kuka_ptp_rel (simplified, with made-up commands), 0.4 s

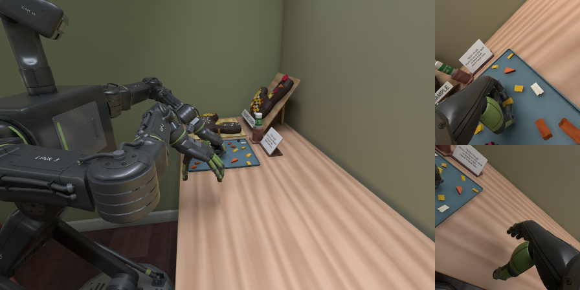R joints 88 10 -88 115 52 -94 91, 401 71 87, -1 0 -100, 98 20 -1, 88, tips 15 -5 124, 21 98 125, 4 98 126, -12 99 122, -28 99 105. L joints 78 86 -97 130 42 -58 68, 396 348 0, -1 0 -100, -99 -15 1, 3, tips 18 -33 105, 19 -59 107, 7 -44 71, -10 -40 64, -21 -39 57. Torso joints 343. Base. Camera 538 -524 461, -13 90 -41, 99 13 -4

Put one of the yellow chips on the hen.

R: PTP_REL {A1 0.02, A2 -0.06, A3 0.00, A4 0.04, A5 0.00, A6 -0.07, A7 0.06}
L: PTP_REL {A1 1.48, A2 7.13, A3 2.71, A4 0.48, A5 6.35, A6 1.66, A7 -8.14}
L: GRIP(0.1)
L: SET_middle({middle_x 0.0, middle_y -0.1, middle_z -4.0})
L: SET_ring({ring_x 0.2, ring_y 0.2, ring_z -4.1})
L: SET_little({little_x -0.3, little_y -1.1, little_z -2.0})
